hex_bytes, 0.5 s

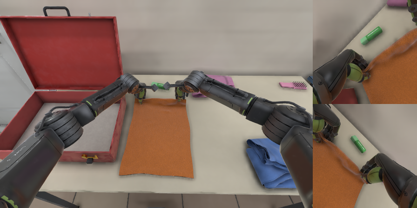R 113 554 538, 0 100 1, -14 -1 99, 0, tips 14 39 124, 22 53 126, 3 53 126, -13 47 122, -28 49 110. L -77 594 568, 0 100 -2, -18 -2 -98, 19, tips 14 -27 125, 21 -59 126, 4 -61 126, -13 -62 122, -28 -64 109. Base. Head 0 48. Camera 610, 0 74 67, 100 0 0

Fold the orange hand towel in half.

800800800800800800FFF80080080080080080080080080080080080080080080080C8277F8800800800EFC8008257F68018787F480087A7FF7FF87E80280A881801800800800800800
